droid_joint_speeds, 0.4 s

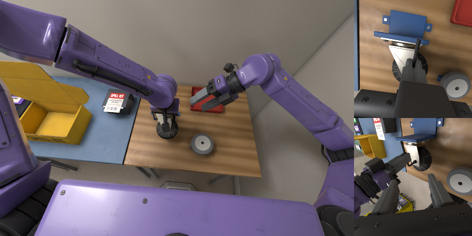R joints 58 49 127 117 79 88 24, 422 -49 233, -12 70 -71, 12 -70 -71, 56. L joints 138 15 41 123 -62 -50 98, 423 72 143, 23 1 -97, -2 -100 -1, 5. Torso joints 819. Base. Head 5 60. Camera 116 5 658, 49 4 -87, 9 -100 0

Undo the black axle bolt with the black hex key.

[0.00, 0.01, 0.01, 0.01, 0.00, 0.00, 0.01, 0.40, -0.29, 0.09, 0.11, -0.36, 0.56, -0.39, -0.43, 1.00, -0.001, 0.000, 0.000, 0.000, 0.00, 0.00]
